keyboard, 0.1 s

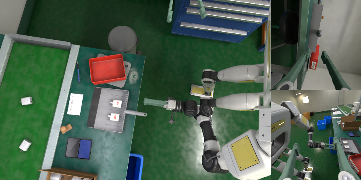R 206 707 445, 11 33 -94, -99 3 -11, 124. L 65 1104 156, -98 7 16, -7 -100 1, 42. Camera 1157, 0 98 20, 100 0 0

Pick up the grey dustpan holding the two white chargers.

L> a2 s3
